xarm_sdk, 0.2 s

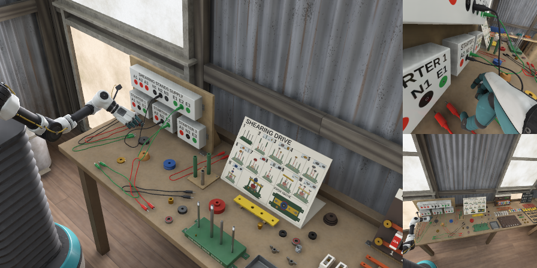R 598 -359 40, 46 -17 -87, -15 -98 11, 41, tips 15 8 117, 15 85 118, 6 44 74, -10 40 66, -22 39 59. Base. Camera -724 -1572 1271, 68 43 -59, 53 -85 0
arm.set_servo_cartesian([597.7, -358.7, 40.3, 172.7, -28.2, -4.9])
arm.set_gripper_position(363)
arm.move_thumb(14.8, 8.5, 116.9)
arm.move_index(15.0, 85.2, 118.1)
arm.move_middle(6.3, 43.8, 74.0)
arm.move_ring(-10.0, 40.1, 65.7)
arm.move_little(-21.5, 39.4, 59.1)
base.move(0.0, 0.0, 0.0)

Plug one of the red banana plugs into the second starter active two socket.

arm.set_servo_cartesian([599.7, -359.3, 34.8, 172.6, -28.4, -4.6])
arm.set_gripper_position(360)
arm.move_thumb(14.7, 8.4, 116.8)
arm.move_index(15.0, 85.5, 118.6)
arm.move_middle(6.4, 43.4, 73.5)
arm.move_ring(-10.0, 40.2, 65.2)
arm.move_little(-21.3, 39.5, 59.1)
